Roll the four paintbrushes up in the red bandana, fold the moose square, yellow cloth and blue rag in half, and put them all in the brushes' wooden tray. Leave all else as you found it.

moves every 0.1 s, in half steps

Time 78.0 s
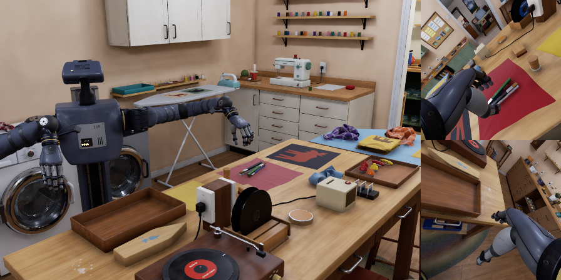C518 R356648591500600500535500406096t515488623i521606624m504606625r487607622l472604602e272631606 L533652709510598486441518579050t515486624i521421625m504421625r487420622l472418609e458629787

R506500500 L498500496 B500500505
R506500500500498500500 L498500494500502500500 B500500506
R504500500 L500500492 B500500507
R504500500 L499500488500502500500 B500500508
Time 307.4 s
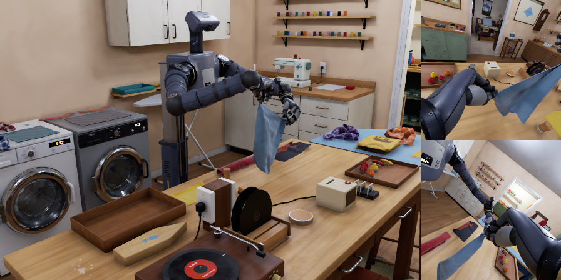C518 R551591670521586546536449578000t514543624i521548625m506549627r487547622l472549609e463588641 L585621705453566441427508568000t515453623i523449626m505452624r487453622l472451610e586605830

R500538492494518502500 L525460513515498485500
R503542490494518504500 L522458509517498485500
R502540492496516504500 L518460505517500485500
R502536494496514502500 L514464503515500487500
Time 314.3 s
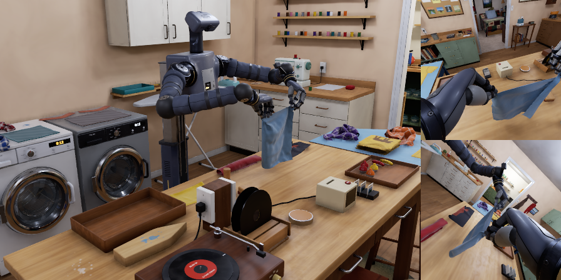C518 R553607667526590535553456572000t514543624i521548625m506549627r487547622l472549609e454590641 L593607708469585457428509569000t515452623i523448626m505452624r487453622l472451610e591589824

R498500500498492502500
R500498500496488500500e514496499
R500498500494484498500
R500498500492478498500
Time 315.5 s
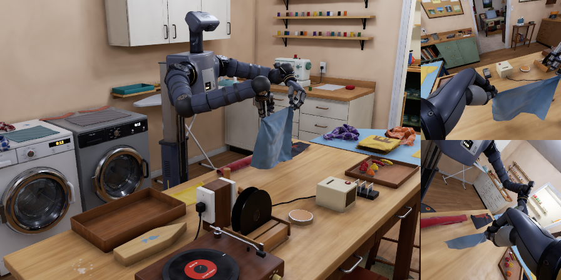C518 R553606667517595528506471595000t513544624i521548625m506551627r487547622l472549609e473590642 L593607708469585457428509569000t515452623i523448626m505452624r487453622l472451610e591589824

R498498500490472491500
R498500500490472491500e524486501
R500498500490474491500
R498498500490474491500
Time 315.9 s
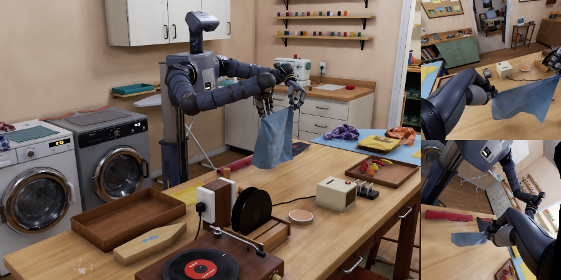C518 R553606667518595525484478596000t513544624i521548625m506551627r487547622l472549609e478588643 L593607708469585457428509569000t515452623i523448626m505452624r487453622l472451610e591589824

R498500502490472491500
R498500502491472489500
R498498500493472490500e516490503
R498498498493474490500e510478499
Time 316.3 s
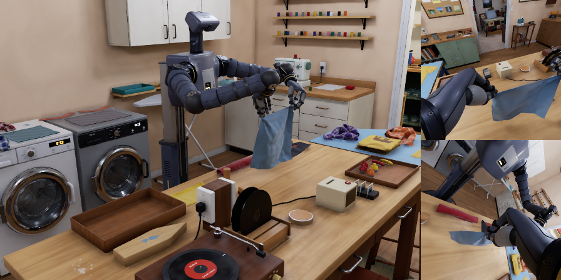C518 R552606667520595523463486592000t513544624i521548625m506551627r487547622l472549609e482587644 L593607708469585457428509569000t515452623i523448626m505452624r487453622l472451610e591589824

R498500500493476490500e506474496 Le502490504
R498500500495476490500e502478498
R498500500497478490500e500478498
R498498500496484492500
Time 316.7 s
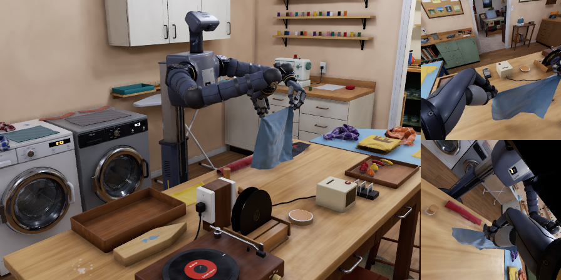C518 R552606667524594523447493584000t513544624i521548625m506551627r487547622l472549609e483582643 L593607708469584456428509568000t515452623i523448626m505452624r487453622l472451610e591588825

R498498500496488494500e502486498
R500500500498490496500
R500500498498492496500
hold
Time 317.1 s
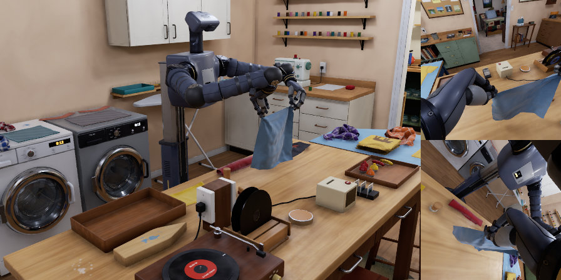C518 R552606667526594523441496581000t513544624i521548625m506551627r487547622l472549609e483580643 L593607708469584456428509568000t515452623i523448626m505452624r487453622l472451610e591588825

R498500500500498500500
hold
hold
hold
hold
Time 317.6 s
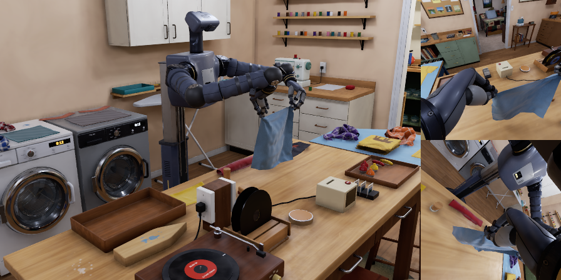C518 R552606667525594524441496580000t513544624i521548625m506551627r487547622l472549609e483580643 L593607708469584456428509568000t515452623i523448626m505452624r487453622l472451610e591588825

hold
hold
hold
hold
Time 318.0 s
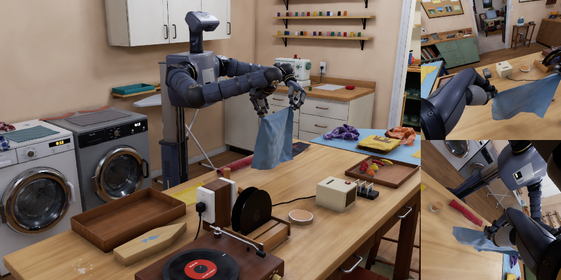C518 R552606667525594524441496580000t513544624i521548625m506551627r487547622l472549609e484580643 L593607708469584456428509568000t515452623i523448626m505452624r487453622l472451610e591588825

hold
hold
R494500506 L494500506502500498500
R487500511 L489500511504500498500
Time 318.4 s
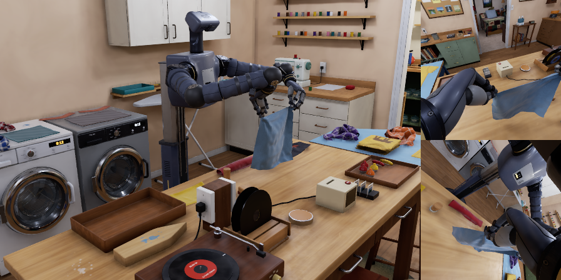C518 R552606668525594524441496580000t513544624i521548625m506551627r487547622l472549609e483580643 L592607709470585457428508569000t515452623i523448626m505452624r487453622l472451610e591588825

R481502517 L483500517504500498500
R477506521 L477504521506500498500
R473510525 L471508524508500498500
R470512528 L470510528508500498500
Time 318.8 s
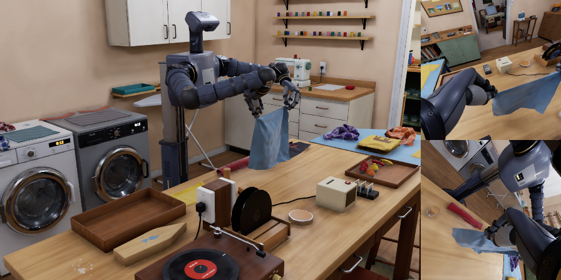C518 R546608672525594523441496580000t513544624i521548625m506551627r487547622l472549609e478582642 L587608714471587461428506569000t515452623i523448626m505452624r487453622l472451610e591587828

R468516530 L468514530508500498500
R468518530e468504494 L468518528508500498500
R468522528e468500494 L471520526510500499500
R473526525 L475524525510500501500
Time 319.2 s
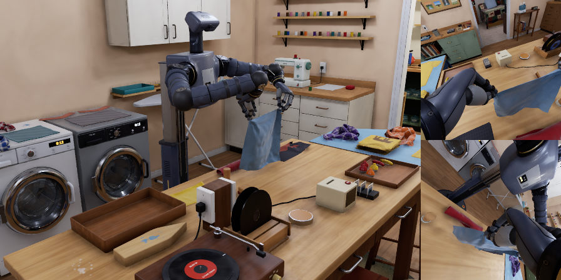C518 R539612679525594523441496580000t513544624i521548625m506551627r487547622l472549609e471583640 L580613720472590467427502569000t515452623i523448626m505452624r487453622l472451610e591588831

R487532511500502500500 L489530511510500503500
R504536496 L506536494508500506500
R517534481500504500500 L519534481506500506500
R525528473500506500500 L527530475506500504500
